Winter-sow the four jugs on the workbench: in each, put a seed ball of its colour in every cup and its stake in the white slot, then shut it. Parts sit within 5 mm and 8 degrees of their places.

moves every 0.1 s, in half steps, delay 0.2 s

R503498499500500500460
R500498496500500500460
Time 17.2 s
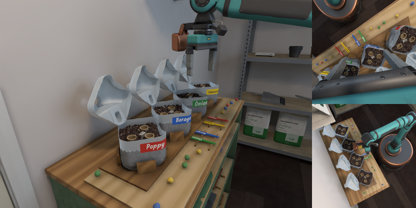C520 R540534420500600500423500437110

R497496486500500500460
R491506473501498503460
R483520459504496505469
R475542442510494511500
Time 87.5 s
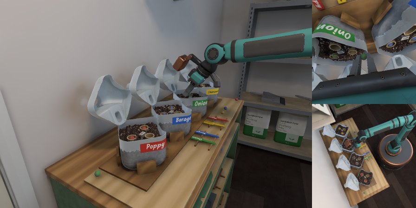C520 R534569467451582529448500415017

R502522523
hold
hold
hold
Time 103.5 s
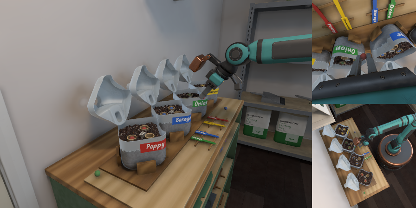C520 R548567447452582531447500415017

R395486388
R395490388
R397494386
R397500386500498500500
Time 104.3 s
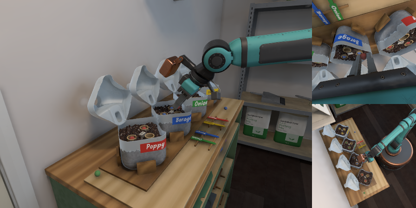C520 R515564413452582531447501415017

R407532395
R419538407
R433540423
R452538444
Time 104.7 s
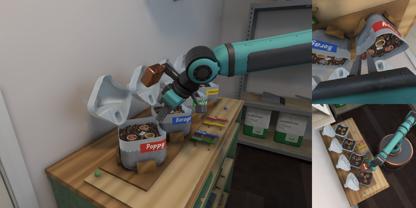C520 R500569396452582531447501415017

R471534463
R485522479
hold
hold
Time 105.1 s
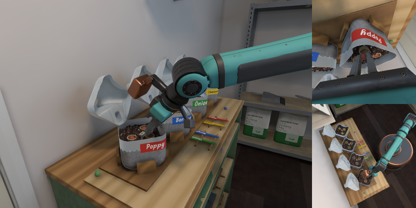C520 R492575387452582531447501415017

hold
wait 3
R505496503
hold
hold
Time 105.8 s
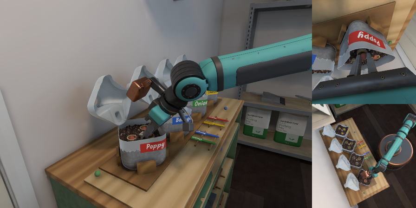C520 R491576387451582530447500415017

R504498500
hold
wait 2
R503496499500500500512
hold
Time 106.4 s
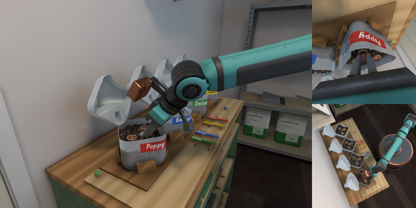C520 R492576387451582530447500415017

hold
hold
hold
R495486497
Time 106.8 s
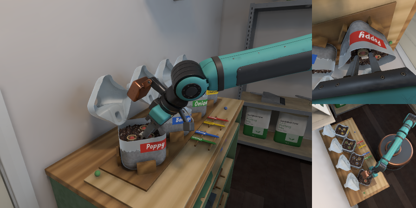C520 R492576387452582530447500415029

R484474492501504503500
R461464483502510504500
R437462473506520506500
R412460464509530508500
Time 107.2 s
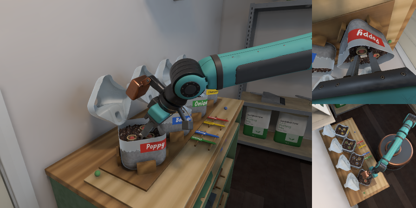C520 R490574386451582531447500415029

R396462459513538510500
R391468456514544511500
R391478456514546511500
R402502458514546511500
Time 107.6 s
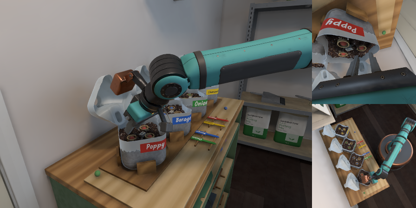C520 R477568381454578542434502425029

R412526459514544511500
R427558462514544511500
R439584462516544512500
R452602468514542511500
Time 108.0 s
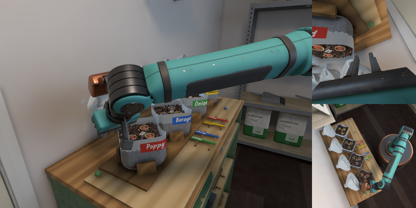C520 R461569375462573558418502443029

R464608475513538510500
R476596485509528508500
R485578493506520506500
R492552497
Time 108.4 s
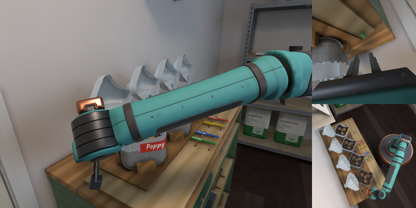C520 R453585370473566570407501463029

hold
hold
hold
hold
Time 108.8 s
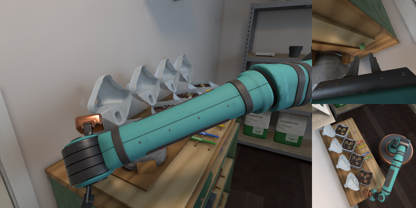C520 R451594369476564573405500469029

R501510506
R499522509
R499536513
R499538513
R500534512
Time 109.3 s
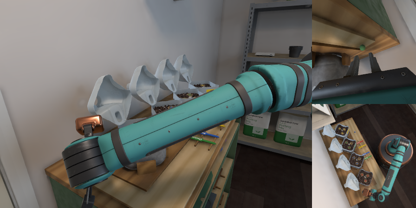C520 R451595370476564573405500469029

R499526509
hold
hold
hold
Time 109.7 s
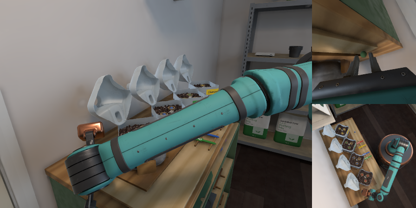C520 R451601372476564573405500469029

R503498499500500500497
hold
R503498499500500500497
hold
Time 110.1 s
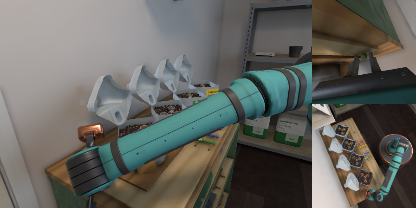C520 R450602372476564573405500469026

R502496501500500500497
hold
R502496501500500500497
hold
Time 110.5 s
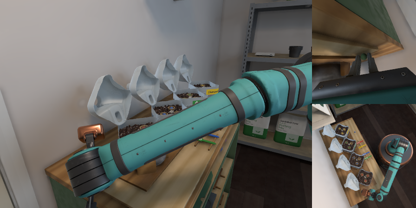C520 R450602372476564573405500469020

R503496499500500500497
hold
R503494499
R506476499
R507454497500498500500
R512424500
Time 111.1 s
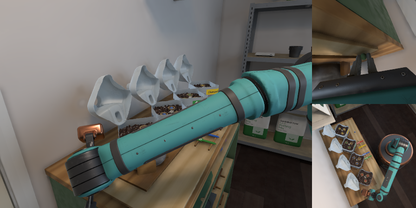C520 R450602372476564573405500469017

R516400505498496499500
R525380516498494499500
R536368529498494499500
R550370548497492498500
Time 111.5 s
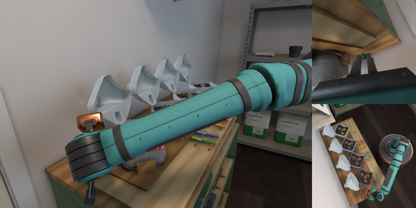C520 R452591372476565572405500468017

R560374563496492500500
R569390578496492500500
R576404590496492500500
R583422601497490498500
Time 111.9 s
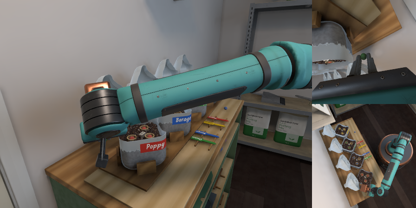C520 R459572380473566570407501464017

R589436607497490498500
R591452611497490498500
R594462615497490498500
R595474616497490498500
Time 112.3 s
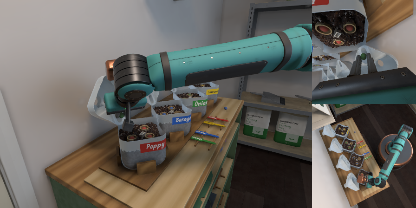C520 R471560395470568567409501459017

R596482619497490498500
R597492617497490498500
R597498617497490498500
R597506617497490498500
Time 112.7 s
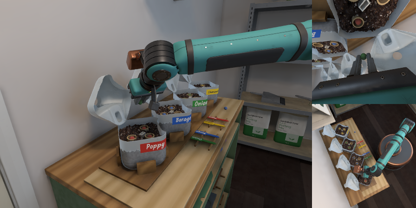C520 R485557413468570564411501454017

R599510618495490497500
R598514615495490497500
R598518615497490498500
R599522613496492500500
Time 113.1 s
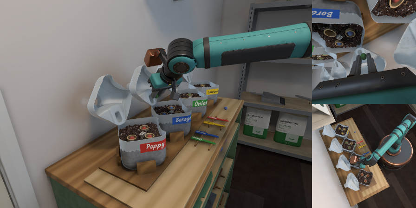C520 R500558431465572560414501449017

R600524612497492498500
R603526611497492498500
R604530609497492498500
R605532608497492498500
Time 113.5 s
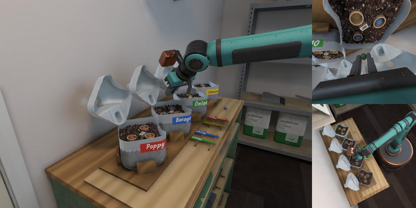C520 R515562449463574556417500445017

R604534605497492498500
R606536599498492499500
R604534591498494499500
R596532574498496499500
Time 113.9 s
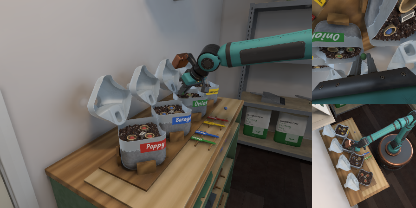C520 R531567466461576553419500441017

R583528556498496499500
R562528534
R542526516
R523518505
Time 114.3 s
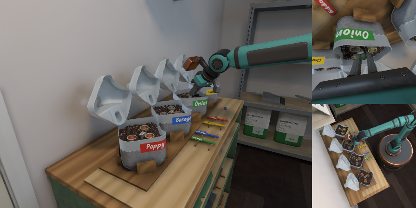C520 R545573477460577550421499438017

hold
hold
hold
hold
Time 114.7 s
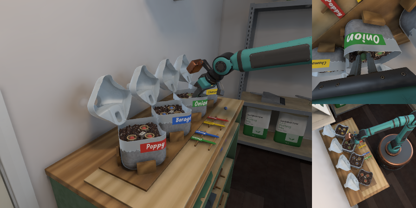C520 R549576479460577550422500438017

hold
hold
hold
R499498497
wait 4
R501496498500500500512
hold
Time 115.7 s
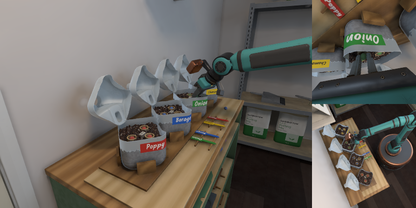C520 R549576479460577550422500438017

hold
R503498499
R507490500
R515476502
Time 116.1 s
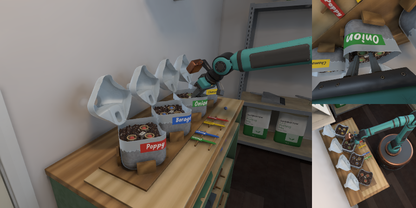C520 R549576479460577550422500438029

R532460506500496500500
R556454512500492500500
R583458518499488497500
R606470526498484496500
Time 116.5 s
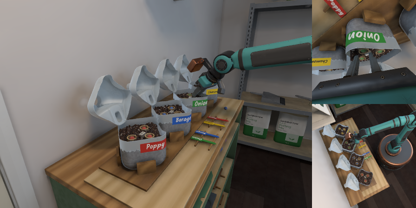C520 R550573479460577550422500438029

R623486534496480495500
R629504538496478495500
R629524543496476495500
R624540547496476495500
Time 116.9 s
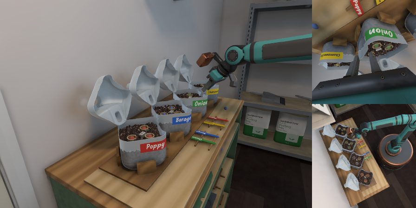C520 R564568483457578546427500432029

R616556549496474495500
R607572548496476495500
R594584546498478496500
R577588543498482496500
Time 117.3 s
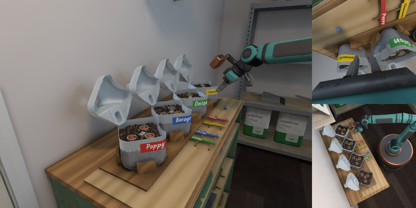C520 R584573490454580538436500423029

R556584535498486496500
R534574526499490497500
R518554516
R508532505
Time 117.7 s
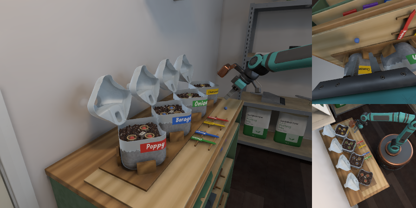C520 R597587497451581532445500416029

hold
R501502498
hold
hold
